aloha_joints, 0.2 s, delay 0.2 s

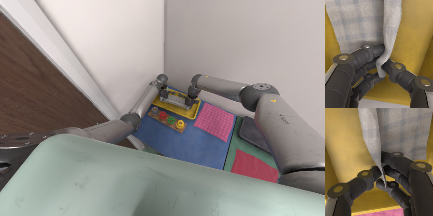R joints 75 8 -112 56 -59 -5 153, 619 -84 40, 11 -2 -99, 97 -21 11, 0, tips 0 -5 143, 23 6 145, 0 13 147, -23 1 144. L joints 32 -4 -9 57 -15 -83 13, 662 124 40, 12 -2 -99, -97 21 -12, 0, tips 0 12 143, 23 1 145, 0 -6 146, -23 5 145. Torso joints 866. Base. Camera 124 15 778, 51 11 -85, 22 -98 0
[0.567, -0.064, -0.161, 1.002, -0.261, -1.442, 0.222, 0.00, 0.000, 0.012, 0.143, 0.023, 0.001, 0.145, 0.000, -0.006, 0.146, -0.023, 0.005, 0.145, 1.316, 0.142, -1.953, 0.984, -1.026, -0.091, 2.676, 0.00, 0.000, -0.005, 0.143, 0.023, 0.006, 0.145, 0.000, 0.013, 0.147, -0.023, 0.001, 0.144, 0.866, 0.000, 0.000, 0.000]

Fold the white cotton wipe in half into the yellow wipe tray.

[0.538, -0.059, -0.161, 1.018, -0.268, -1.448, 0.217, 0.00, 0.000, 0.007, 0.141, 0.023, 0.003, 0.144, 0.000, 0.000, 0.144, -0.023, 0.005, 0.144, 1.292, 0.150, -1.947, 1.006, -1.017, -0.109, 2.685, 0.00, 0.000, 0.000, 0.140, 0.023, 0.004, 0.144, 0.000, 0.006, 0.145, -0.023, 0.002, 0.144, 0.866, 0.000, 0.000, 0.000]
